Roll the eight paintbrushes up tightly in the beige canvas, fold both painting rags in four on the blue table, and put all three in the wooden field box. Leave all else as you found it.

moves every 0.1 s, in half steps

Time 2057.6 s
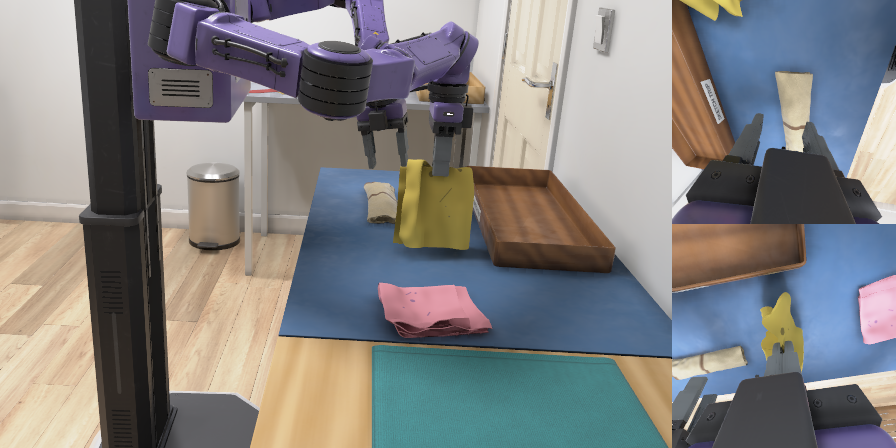C519 R549582563500600500496500400004e500531495 L530591610521598506407518531057e507504684

L495486494519528476500
L495486491517530474500
L495486491517530477500
L495486488517530477500e504484468
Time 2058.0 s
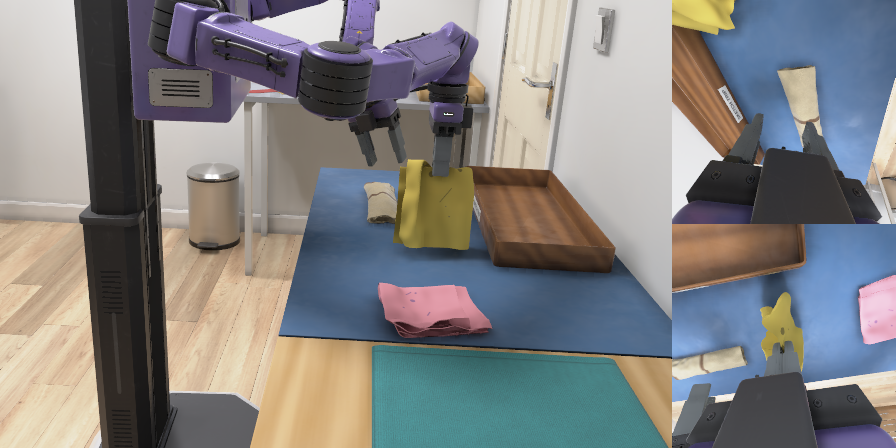C519 R549582563500600500496500400004e500531495 L529589609536593511417526549057e508500679

L495486488517528477500e504486465
L495486486516528476500e503486463
L497486484516528476497e501482459
L496488483519530476500e503486458
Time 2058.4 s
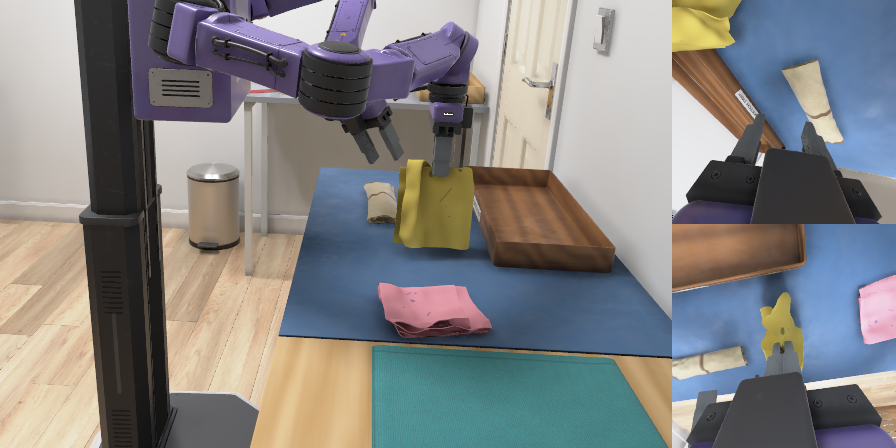C519 R549582563500600500496500400004e500531495 L528586607550585513430532564054e508498673

L496488480519530476500
L496488477517530477500
L496486474517528477500
L495488473517528477500
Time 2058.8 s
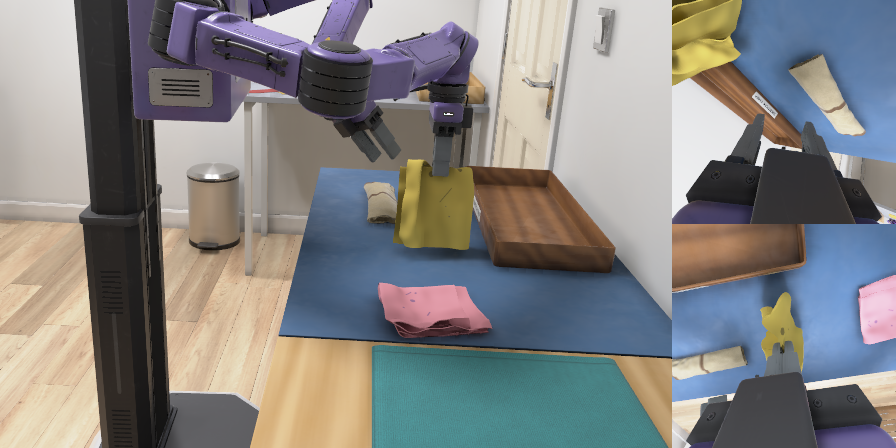C519 R549582563500600500496500400004e500531495 L528584603563576511447532579054e509495665

L496488471516528476500
L497488469516530476500
L497488466517530477500e496498450
Re497508500 L495488464519530476500e495500449
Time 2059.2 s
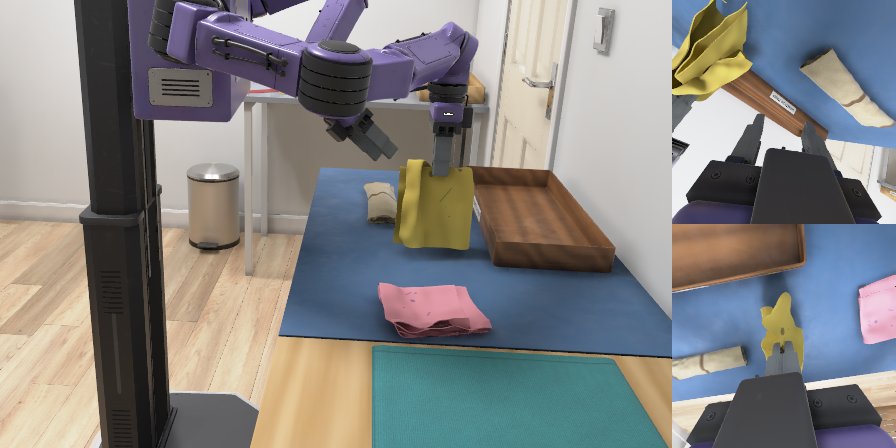C519 R549582563500600500496500400004e500531495 L527582597575566507466530589054e508493656

L496490461517528477497e494502447
L494490457516528476497e492502446
L495490454516530476500
L495490451517530477500
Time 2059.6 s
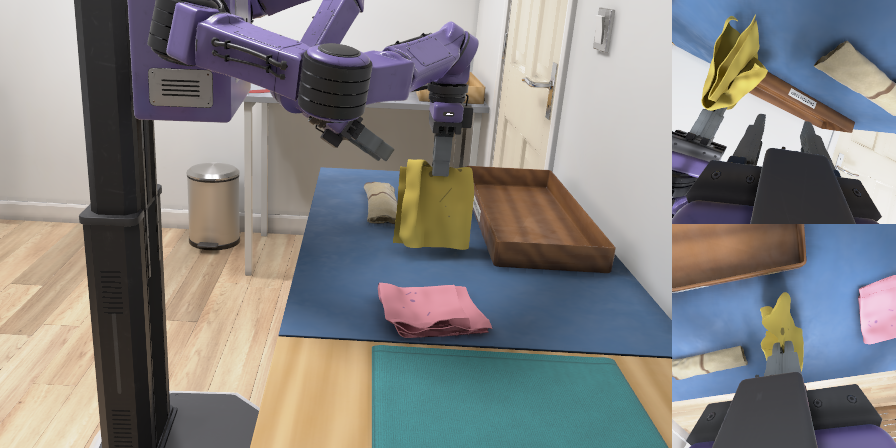C519 R549582563500600500496500400004e500532495 L526581590584554499486524596051e507494647

L495490449517530477500
L495490446517528477500e488508450
L497490442516530476500e496522461
L496492440517528477500e503538470
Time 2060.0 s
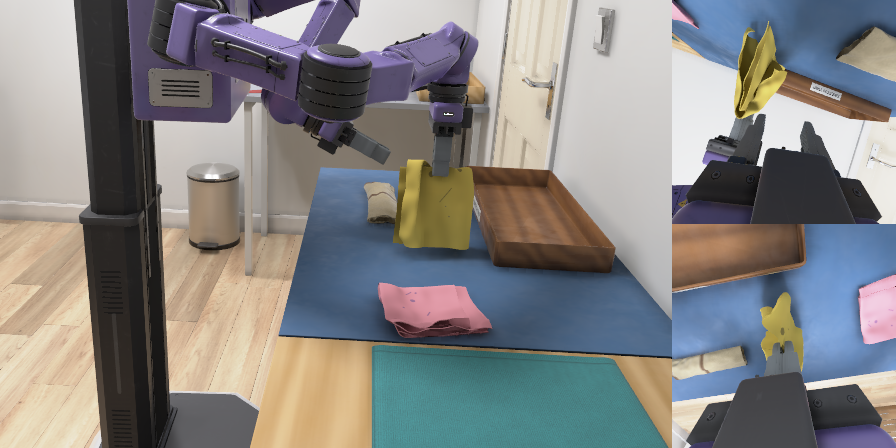C519 R549582563500600500496500400004e500532495 L526579581590543489505514599051e505495639

L497494442516528478500e510546484
L497494447514524480500e513548494
L496494453511522482500e511548498
L496496459509518486500e509540498
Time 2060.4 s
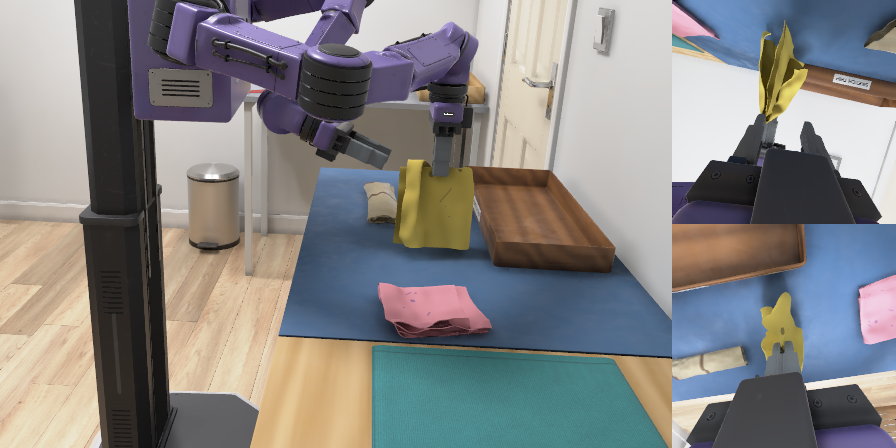C519 R549582563500600500496500400004e500532495 L525578572592534480519504598051e507503637

L497496466506514489500e506532498
L497498476505510493500e504526499
L500498484503506495500e505522503
Le504516505
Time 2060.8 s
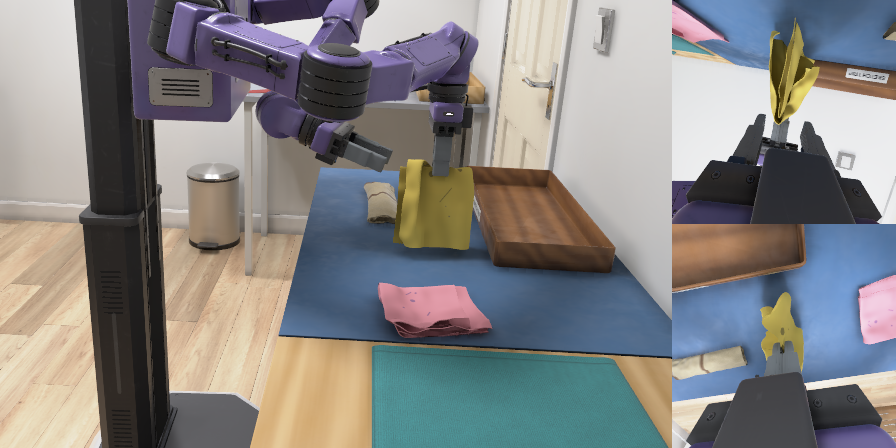C519 R549582563500600500496500400004e500532495 L525578568592531477525500597051e508508637

hold
hold
hold
hold
L498504504498500501497
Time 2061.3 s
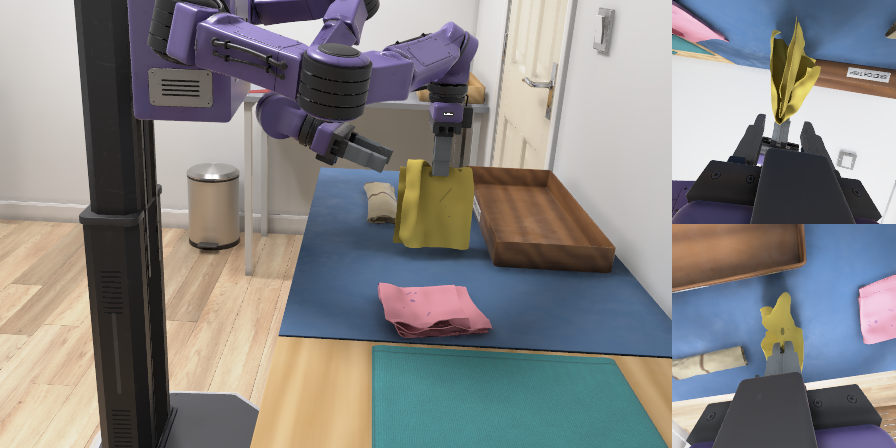C519 R549582563500600500496500400004e500532495 L525578567592531476525500597051e509509637

L499510508500500503496
L499520514501500504496
L501530520502500506500
L501538523501500507496
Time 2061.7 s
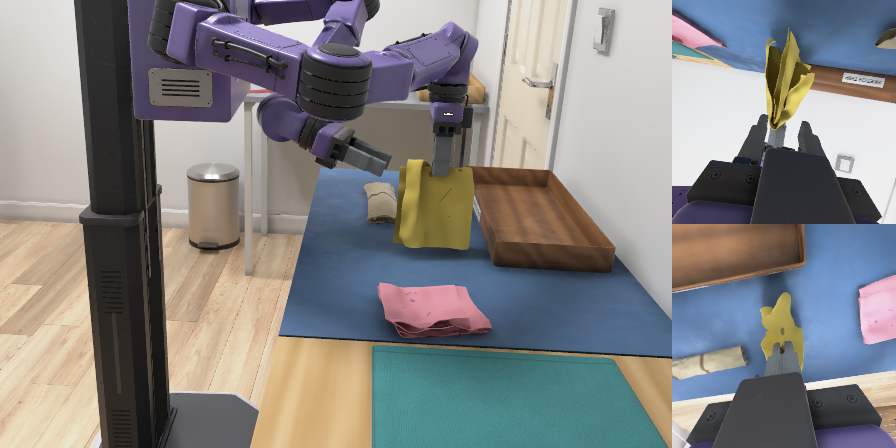C519 R549582563500600500496500400004e500532495 L525581570591533476525500597041e509509638

L503544524502500509500e506514513
L503548521502500509496
L506550516502500509500
L512548511502500509495
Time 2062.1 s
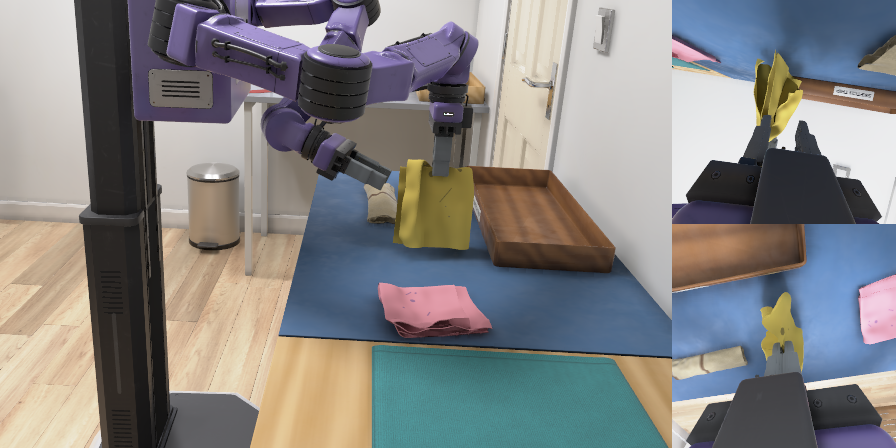C519 R549582563500600500496500400004e500532495 L526589573590538477525500597032e510512639

L519544507e505528509
L525540505502500506500e506528513
L532538504502500506500
L538530501502500506500
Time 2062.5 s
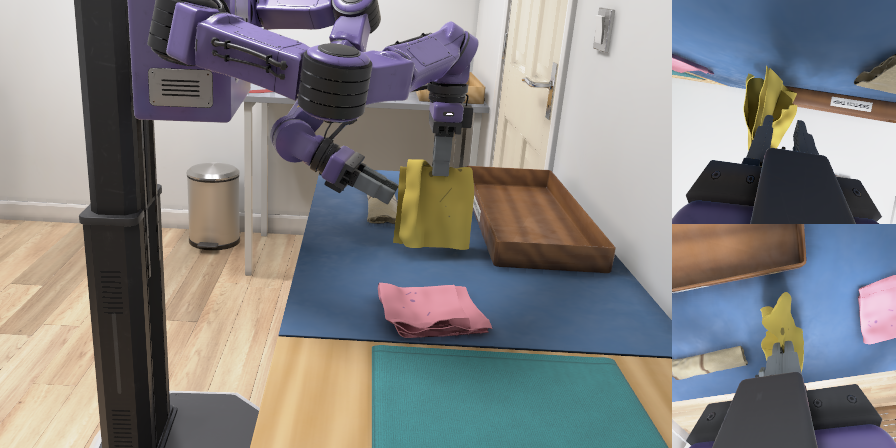C519 R549582563500600500496500400004e500532495 L531596574588541477525500597032e510516640

L543522497
L543514492501500504500
L542510490
L532506491500502503500
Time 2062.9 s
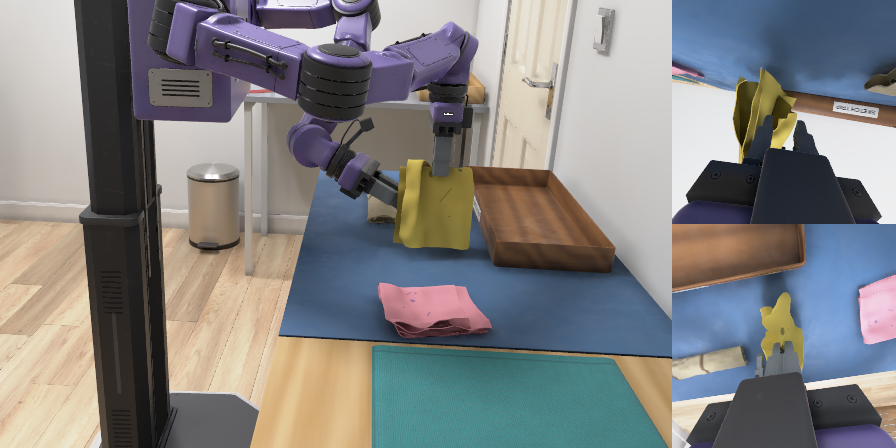C519 R549582563500600500496500400004e500532495 L537599573587543478525500597032e510515640

L522502494
L511500498e501500504
Le501502504
hold
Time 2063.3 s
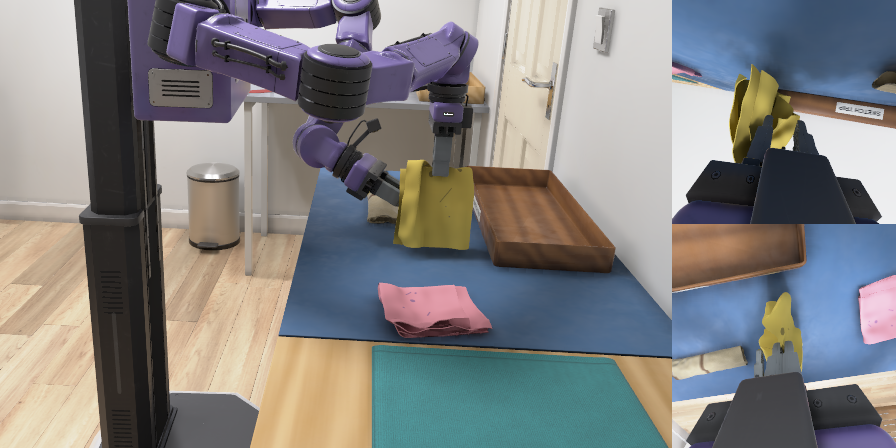C519 R549582563500600500496500400004e500532495 L540599572587544477525500597032e510515640

L500500500500500500496
hold
L500500500500500500496
hold
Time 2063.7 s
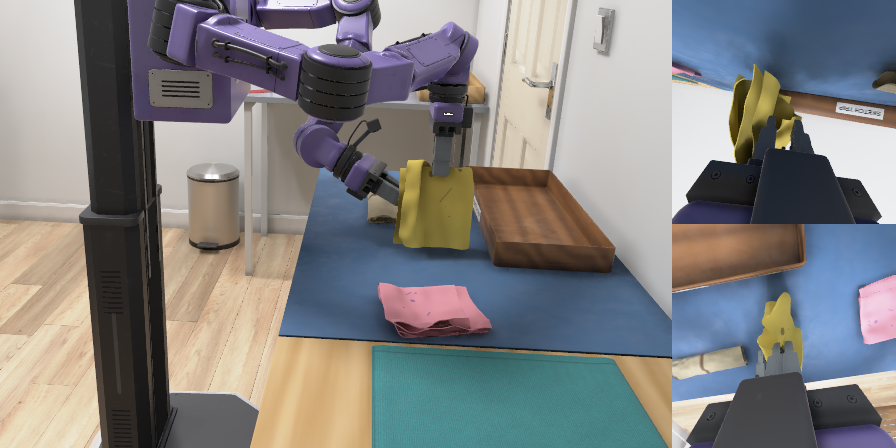C519 R549582563500600500496500400004e500532495 L540599572587544477525500597024e510515641

L500500500500500500496
hold
L500500500500500500496
hold
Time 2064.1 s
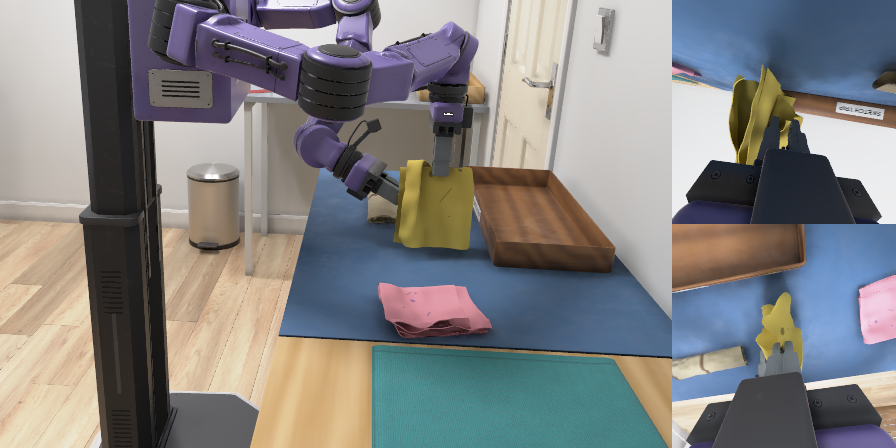C519 R549582563500600500496500400004e500532495 L540599572587544477525500597016e510515640

L498500501500500500496
hold
L500498500500500500497
L500498500
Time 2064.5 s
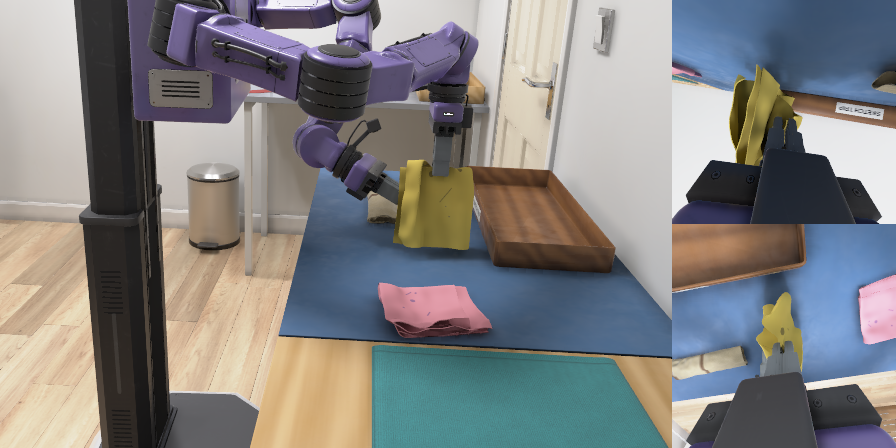C519 R549582563500600500496500400004e500532495 L540599572587544477526500597007e510515641

L500498500500500500497
L500500500
hold
hold
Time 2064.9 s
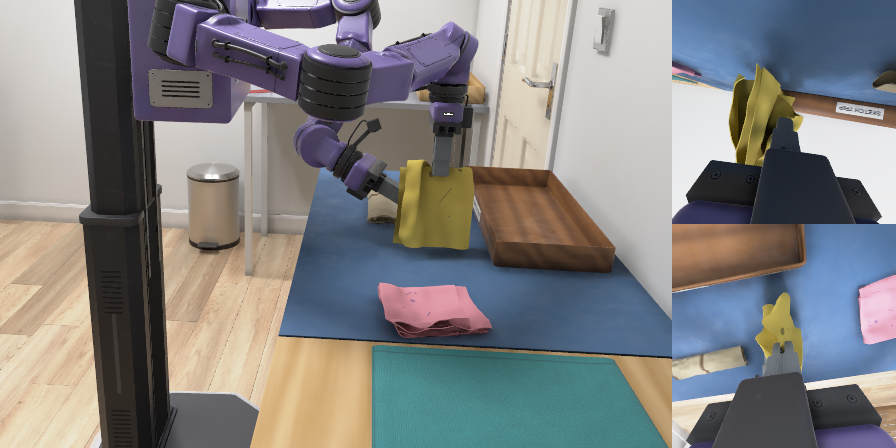C519 R549582563500600500496500400004e500532495 L540599572587544477525500597000e510515640

hold
hold
hold
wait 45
L493502501
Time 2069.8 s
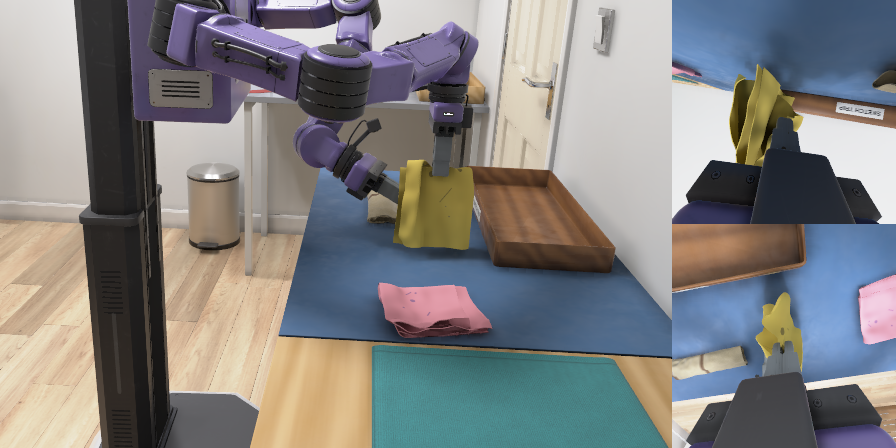C519 R549582563500600500496500400004e500532495 L540599572587544477526500597000e510515640

L487506501
L479510500500500503500
L479512500
L479512500
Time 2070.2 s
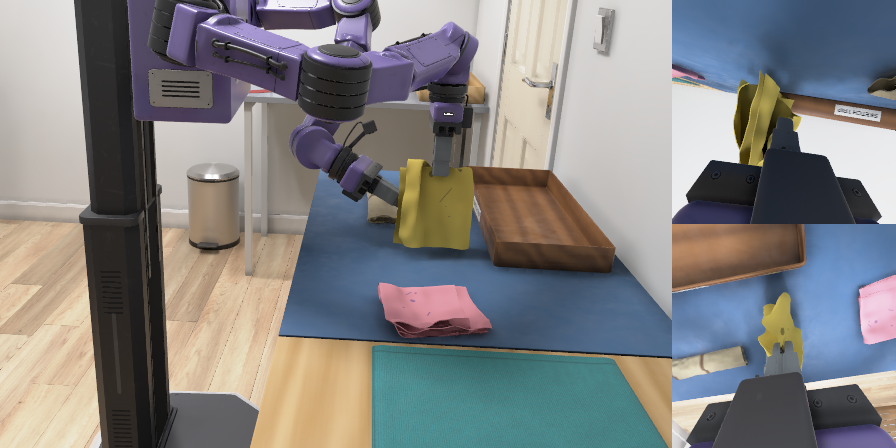C519 R549582563500600500496500400004e500532495 L538600572587544477526500597000e510516640

L482510500501500502500
L486506499
hold
hold
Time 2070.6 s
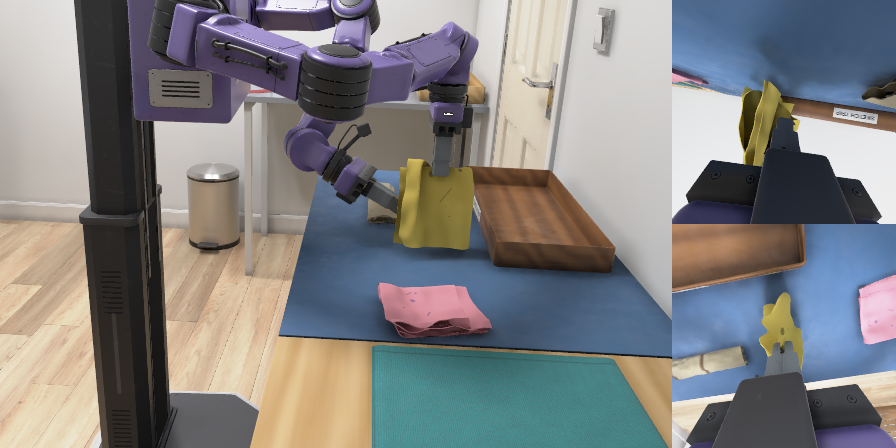C519 R549582563500600500496500400004e500532495 L535602572586545477526500597000e510517639

hold
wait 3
L491504514500500500520e504506510
L484508524500500500536e505508514
L484508524
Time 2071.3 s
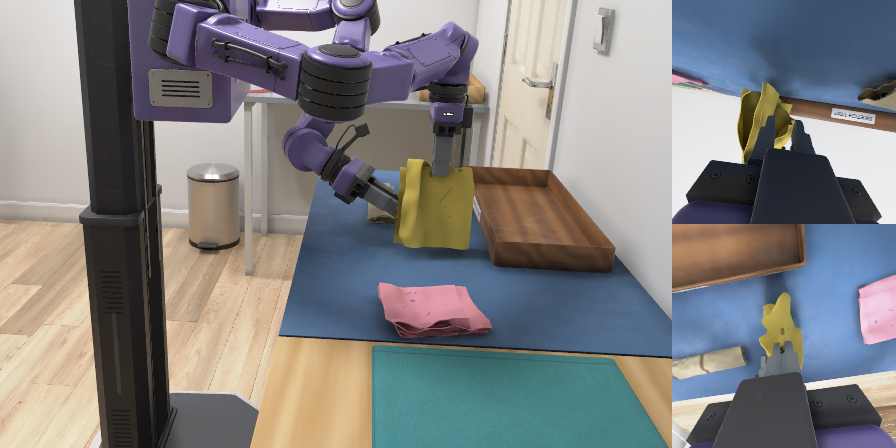C519 R549582563500600500496500400004e500532495 L534602574586545477526500597036e510517640

L490504516
hold
L501500502
L514502498
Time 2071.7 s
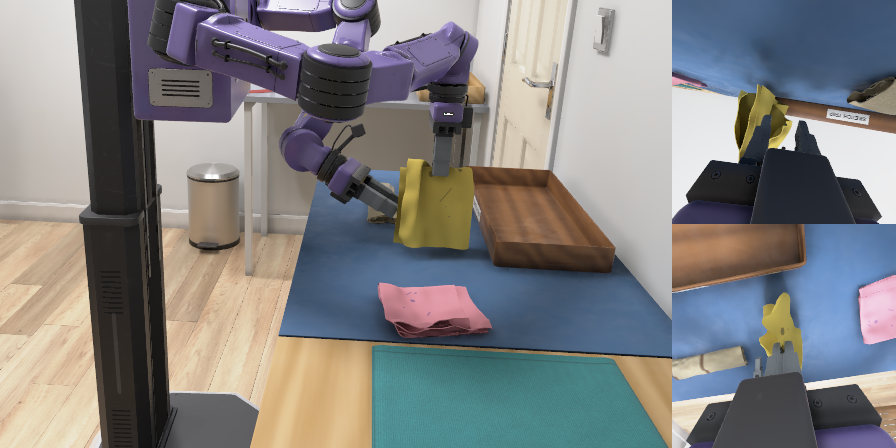C519 R549582563500600500496500400004e500532495 L533603576586545477526500597036e510518641

L527504495
L543504492
L549502492
L537502494e501498504
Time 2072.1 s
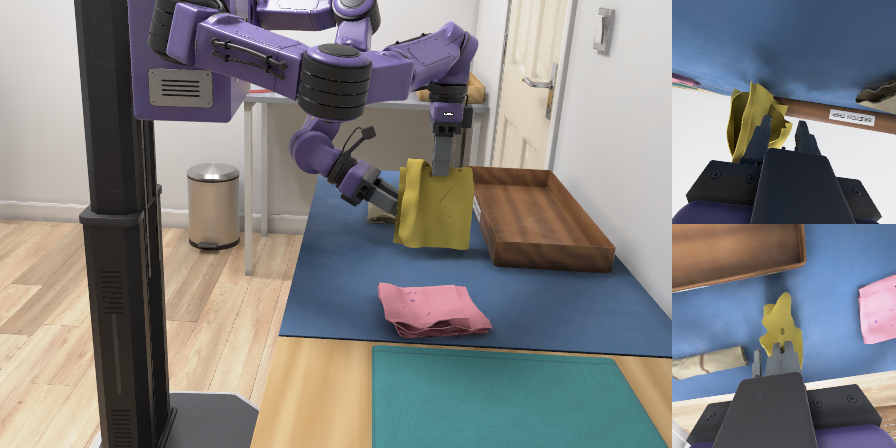C519 R549582563500600500496500400004e500532495 L539604575586545477525500597036e510517640

L521500497
hold
hold
hold
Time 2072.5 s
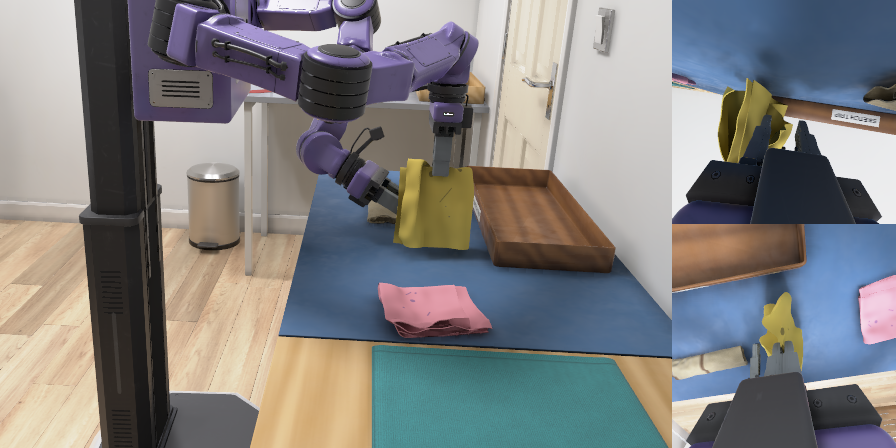C519 R549582563500600500496500400004e500532495 L541604574586545477526500597036e511517641

hold
hold
hold
hold
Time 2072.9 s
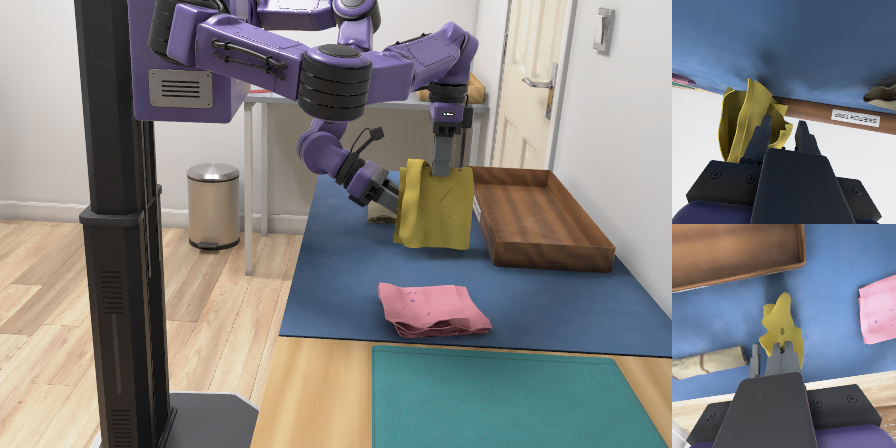C519 R549582563500600500496500400004e500532495 L541604574586545477526500597036e511517641

hold
hold
hold
hold
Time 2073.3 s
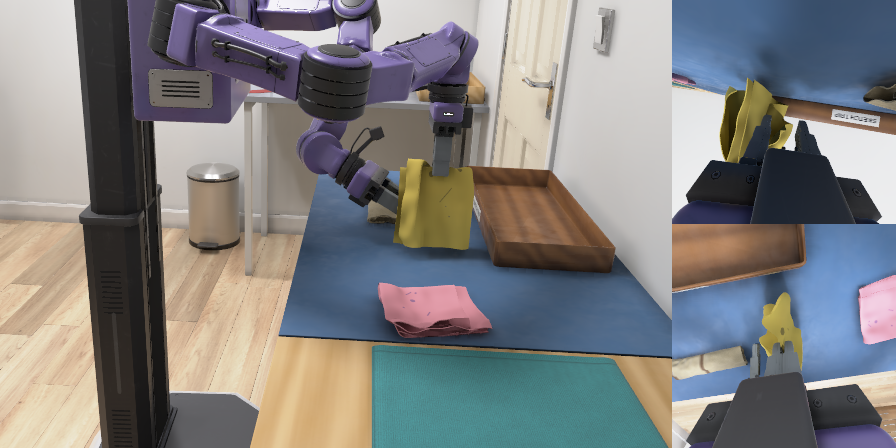C519 R549582563500600500496500400004e500532495 L541604574586545477526500597036e511517641

L501498502500500500496
L504496502
L505494503500500500496
L505494503500500500496
